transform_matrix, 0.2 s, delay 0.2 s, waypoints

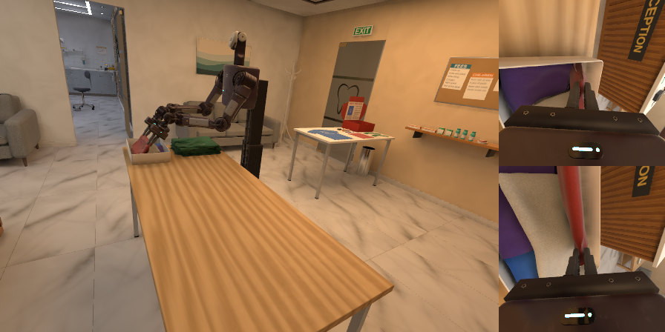R 662 -153 933, 60 9 -79, 78 11 61, 7. L 634 44 927, 60 9 -80, 79 11 60, 8. Base. Camera 629 1650 1423, -38 -85 -36, -92 37 11
right matrix: -0.146 0.784 0.603 0.662 0.989 0.113 0.093 -0.153 0.005 0.610 -0.792 0.933; gripper: 0.007
left matrix: -0.143 0.788 0.598 0.634 0.990 0.113 0.087 0.044 0.001 0.605 -0.797 0.927; gripper: 0.008
base: 0.000 0.000 0.000

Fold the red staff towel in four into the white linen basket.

right matrix: -0.143 0.829 0.541 0.626 0.990 0.118 0.081 -0.161 0.004 0.547 -0.837 0.903; gripper: 0.000
left matrix: -0.145 0.794 0.590 0.599 0.989 0.115 0.089 0.036 0.003 0.597 -0.802 0.887; gripper: 0.000
